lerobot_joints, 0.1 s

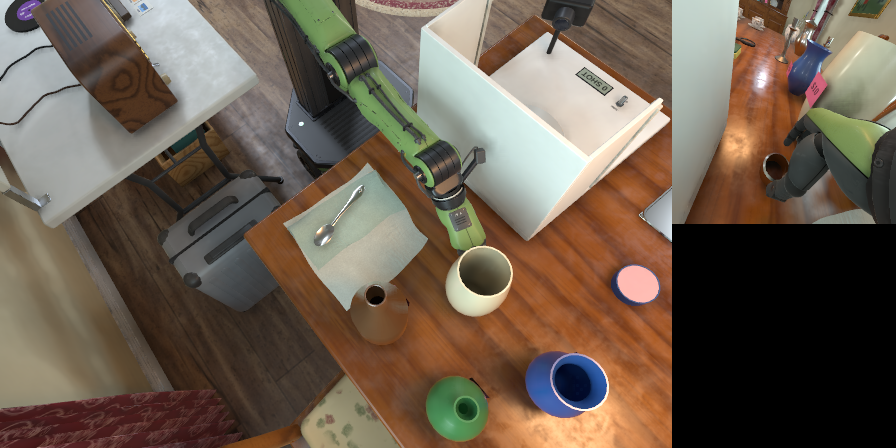R joints 71 5 23 -57 18, 797 -219 46, 6 16 -99, 94 -34 0, 41, tips 15 8 125, 15 86 126, 6 43 74, -10 40 66. Torso joints 553. Camera 950 -541 983, -37 12 -92, 61 78 -14
{"j1.pos": 71.0, "j2.pos": 5.5, "j3.pos": 23.4, "j4.pos": -56.6, "j5.pos": 18.5, "grip.pos": 43, "thumb_x.pos": 14.9, "thumb_y.pos": 8.2, "thumb_z.pos": 124.7, "index_x.pos": 15.2, "index_y.pos": 85.6, "index_z.pos": 125.6, "middle_x.pos": 6.1, "middle_y.pos": 43.5, "middle_z.pos": 74.3, "ring_x.pos": -9.9, "ring_y.pos": 39.9, "ring_z.pos": 66.0, "t1.pos": 552.9}

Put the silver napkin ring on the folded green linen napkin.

{"j1.pos": 69.3, "j2.pos": 5.3, "j3.pos": 23.3, "j4.pos": -54.4, "j5.pos": 19.3, "grip.pos": 43, "thumb_x.pos": 14.9, "thumb_y.pos": 7.8, "thumb_z.pos": 124.8, "index_x.pos": 15.2, "index_y.pos": 85.1, "index_z.pos": 124.8, "middle_x.pos": 6.6, "middle_y.pos": 43.5, "middle_z.pos": 74.0, "ring_x.pos": -9.9, "ring_y.pos": 39.8, "ring_z.pos": 66.0, "t1.pos": 552.8}
